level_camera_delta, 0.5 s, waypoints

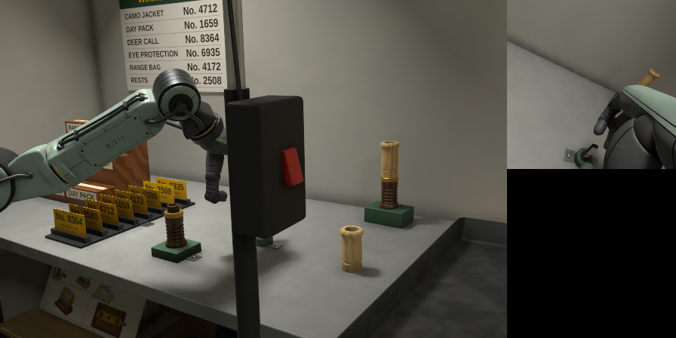R -46 291 1002, 1 99 12, 78 -8 62, 27, tips 22 24 129, 22 89 131, 8 52 89, -13 49 79. Base. Camera 1195, -1 23 97, 100 4 0

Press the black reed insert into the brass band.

R554531513506482499501t500499500i500500500m500500500r500500500 B500500500
